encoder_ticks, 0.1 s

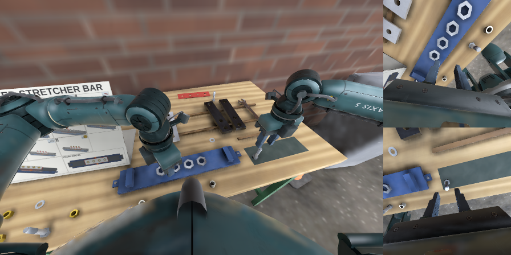R joints 92 63 -91 122 -88 91 -137, 381 -252 100, 0 0 -100, 26 -97 0, 36. L joints 82 30 -79 132 89 -100 49, 289 75 105, 1 0 -100, -79 -61 -1, 36. Torso joints 374. Base. Head 0 46. Camera 110 0 453, 70 0 -72, 0 -100 0
3099,2767,1014,3432,1042,3081,493,36,2979,2391,1147,3553,3058,910,2607,36,374,0,0,2048,2049,2570

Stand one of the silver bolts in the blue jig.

3101,2767,1015,3432,1045,3083,493,36,3016,2269,1106,3511,3063,942,2636,36,372,0,0,2048,2050,2570
